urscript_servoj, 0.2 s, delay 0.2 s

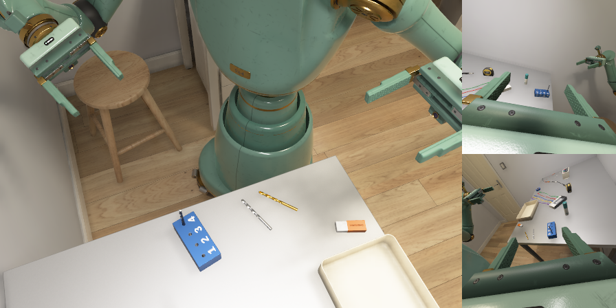R joints 46 25 -14 113 -120 98 -48, 488 -83 269, 14 92 -37, 95 -23 -21, 89. L joints -29 31 78 142 -82 73 -52, 314 382 324, 86 -50 -12, -51 -86 -1, 110. Torso joints 282. Camera 741 389 803, -44 -32 -84, -56 83 -2
servoj([0.7980, 0.4428, -0.2362, 1.9750, -2.1029, 1.7156, -0.8386]) # right
rq_move(49) # right
servoj([-0.5011, 0.5353, 1.3527, 2.4805, -1.4269, 1.2730, -0.9157]) # left
rq_move(0) # left
set_torso([0.282])

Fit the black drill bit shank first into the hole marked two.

servoj([0.9283, 0.4013, -0.5065, 2.0301, -2.4510, 1.7374, -0.4996]) # right
rq_move(68) # right
servoj([-0.5008, 0.5348, 1.3512, 2.4803, -1.4273, 1.2724, -0.9165]) # left
